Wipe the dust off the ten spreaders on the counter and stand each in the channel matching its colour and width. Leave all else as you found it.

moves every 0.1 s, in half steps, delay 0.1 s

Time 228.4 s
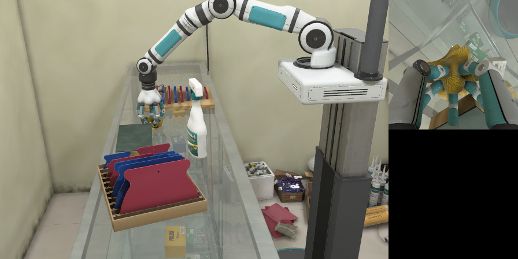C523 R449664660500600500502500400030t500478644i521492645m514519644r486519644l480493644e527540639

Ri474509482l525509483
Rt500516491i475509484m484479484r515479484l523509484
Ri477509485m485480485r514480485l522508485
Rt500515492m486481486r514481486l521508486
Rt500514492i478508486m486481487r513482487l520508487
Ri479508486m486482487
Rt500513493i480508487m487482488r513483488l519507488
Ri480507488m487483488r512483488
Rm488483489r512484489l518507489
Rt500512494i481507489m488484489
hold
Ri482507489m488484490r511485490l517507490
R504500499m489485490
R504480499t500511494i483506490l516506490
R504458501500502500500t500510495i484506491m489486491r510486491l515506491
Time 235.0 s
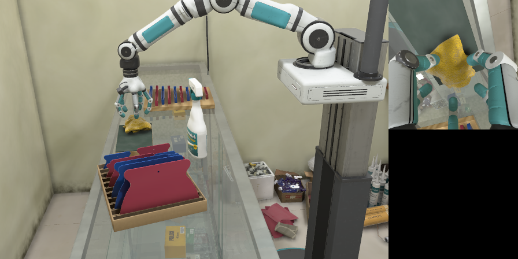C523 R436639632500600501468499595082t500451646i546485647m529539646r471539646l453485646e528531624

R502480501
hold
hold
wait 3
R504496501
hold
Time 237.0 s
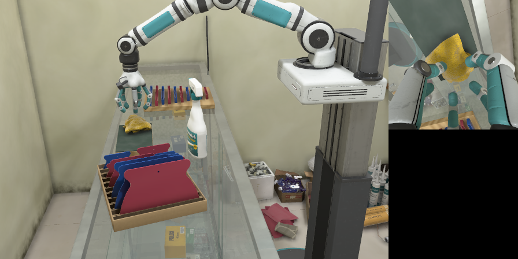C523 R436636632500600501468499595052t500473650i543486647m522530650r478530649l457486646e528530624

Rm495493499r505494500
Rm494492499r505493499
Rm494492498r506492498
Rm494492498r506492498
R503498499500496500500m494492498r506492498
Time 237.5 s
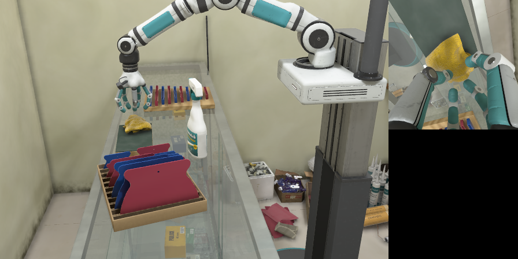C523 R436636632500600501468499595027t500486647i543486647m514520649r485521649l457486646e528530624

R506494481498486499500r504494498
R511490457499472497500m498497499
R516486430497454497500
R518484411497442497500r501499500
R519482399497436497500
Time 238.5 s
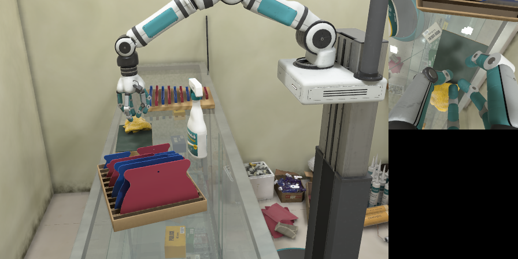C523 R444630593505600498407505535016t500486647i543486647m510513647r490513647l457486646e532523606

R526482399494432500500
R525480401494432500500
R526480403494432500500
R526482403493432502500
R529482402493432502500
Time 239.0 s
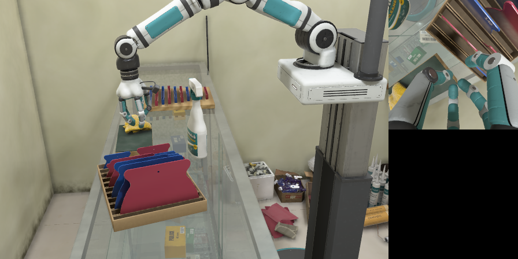C523 R450626566507600497404506473016t500486647i543486647m510513647r490513647l457486646e536522594

R529480402493432502500
R531482401493432502500
R531482401493432502500
R533482403492432504500
R532482405492434504500
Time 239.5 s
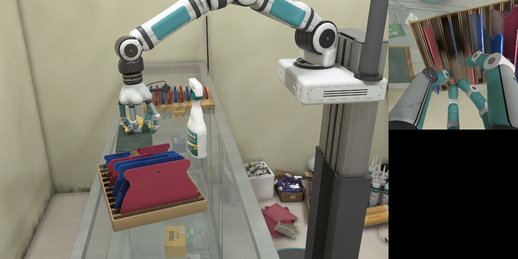C523 R457622539507600496439501421016t500486647i543486647m510513647r490513647l457486646e540523582

R533484408492434506500
R532486412492432506500
R531486415494432506500
R529486421494434506500
R529490429493436508500
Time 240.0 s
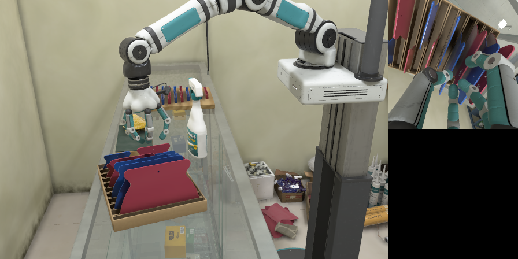C523 R465618514505600494496494400016t500486647i543486647m510513647r490513647l457486646e544527572

R526500439493442508500
R518512457496460505500
R511522478499478504500
R506520494
hold
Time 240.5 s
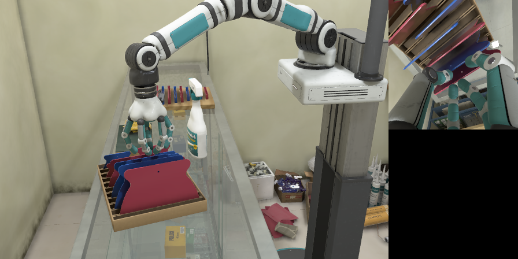C523 R470621501503600493534492406016t500486647i543486647m510513647r490513647l457486646e545530567

R503496503498500499500
hold
hold
R501498503
hold
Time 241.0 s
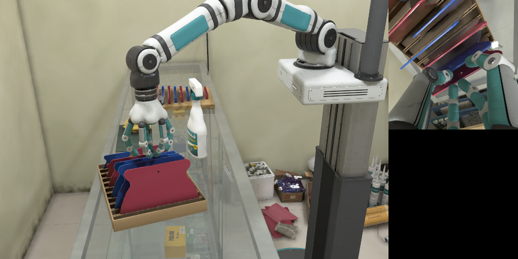C523 R470621501503600492534491406016t500486647i543486647m510513647r490513647l457486646e545530567

R501506504
R499522508499500502500
R499534508
R502536507
R503532505
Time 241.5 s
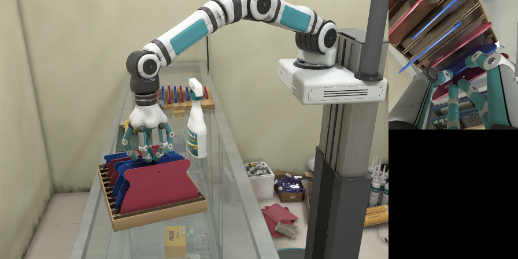C523 R469627502503600492534491406016t500486647i543486647m510513647r490513647l457486646e544533567

R503528505
R501520503
R503510503
R503500503
hold
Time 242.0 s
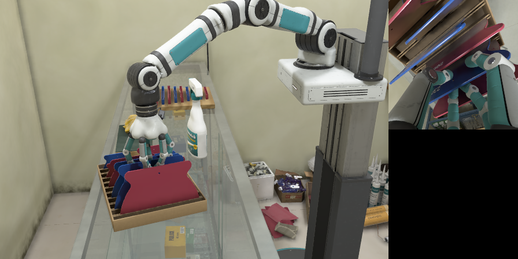C523 R469633502503600492534491406016t500486647i543486647m510513647r490513647l457486646e543535567

hold
hold
hold
R501496504
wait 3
Rt500508498i494502501m493490494r507490494l506502501
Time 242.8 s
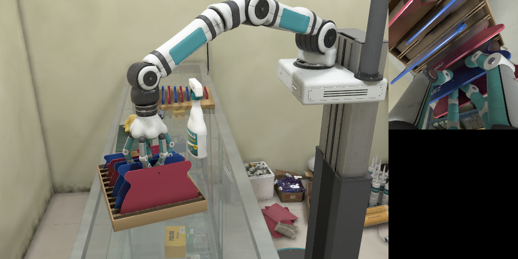C523 R469633502503600492534491406016t500486647i543486647m510513647r490513647l457486646e543535567

Rm492490493r508489493
Rt500506499i493502501m492490493r507490493l507502501
Rt500504499i492503500m492491492r508491492l508502500
Rt500507498i491503499m492491492r508491492l509503499
Rt500510497i492503499m492491492r508491492l508503499
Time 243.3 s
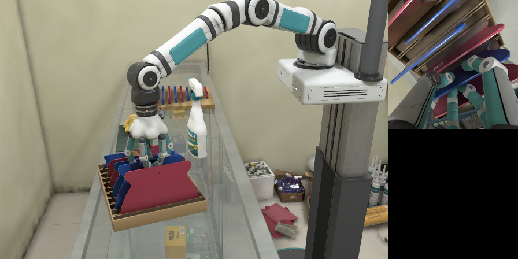C523 R469633502503600492534491406002t500491647i533489648m506506643r494506643l468489647e543535567

Rt500511495i491503498
Rt500512494i491503498m491491492r509491492l506502499
Rt500512492i491504498l507503499
Rt500512491l507503499
Rt500510491i498504499l504503499
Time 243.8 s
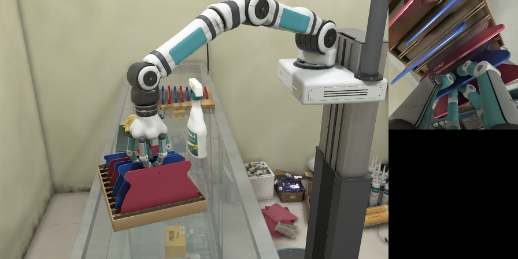C523 R469633503503600492534492406001t500493647i522492646m506507643r494507644l476492646e543535567

Rt500510491i503503500m492490491l500502499
R504494501502500501500
R504484501513500504500
R504470499522500509500
R505450497518500508500
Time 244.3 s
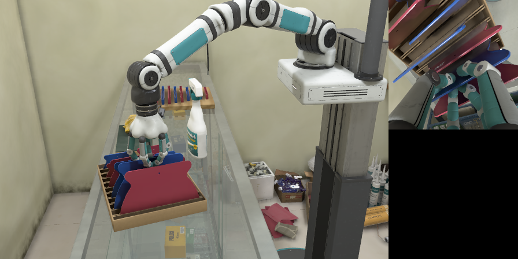C523 R469630502500600500534501406001t500492645i523491646m506506643r494506643l476491646e545536564

R503430503
R497412510497500501500
R489400515490500499500
R480386525479502500500
R468380540472506502500
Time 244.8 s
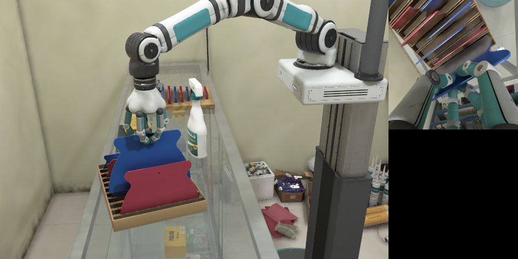C523 R466607504498600496534497406001t500492645i523491646m506506643r494506643l476491646e547525569

R455390563469516505500
R444414583470528509500
R440444603479536514500
R442470616491538516500
R445490621499538516500
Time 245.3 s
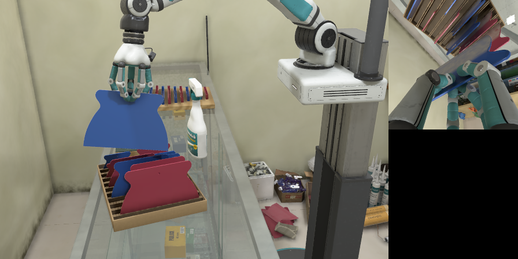C523 R451588526484596478511479403001t500492645i524491646m506506643r494506643l476491646e550508587

R446502624500538519500
R446516624500538521500
R447528622499536523500
R448538620498536525500
R451542617498534525500
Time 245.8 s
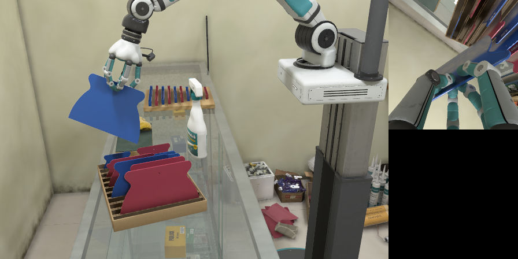C523 R435593558460591486482477404001t500492645i524491646m506506643r494506643l476491646e552502598

R457546610497530524500
R460544601495528522500
R471538577497520516500
R481528553498512512500
R494514525500506506500
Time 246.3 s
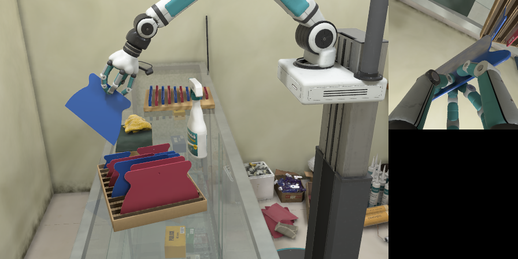C523 R425604581444583493466470411001t500492645i524491646m506506643r494506643l476491646e548503604

R499502510
hold
hold
B500499500
B500490500
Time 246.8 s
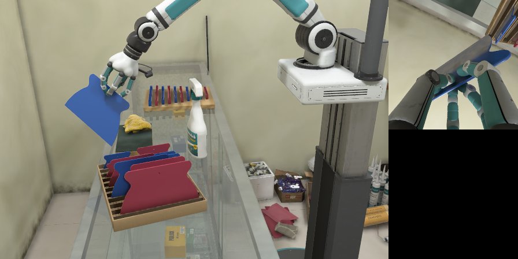C523 R425604582443582494466470411001t500492645i524491646m506506643r494506643l476491646e548503605

B499476500
R503496509 B498463500
B498460500
R504496508497500501500 B499469500
B500485500
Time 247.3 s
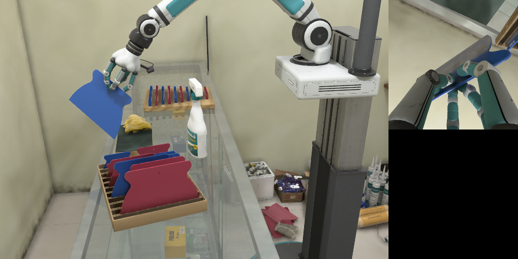C523 R424604601443582493466469411001t500492645i524491646m506506643r494506643l476491646e548503621

hold
hold
hold
hold
hold
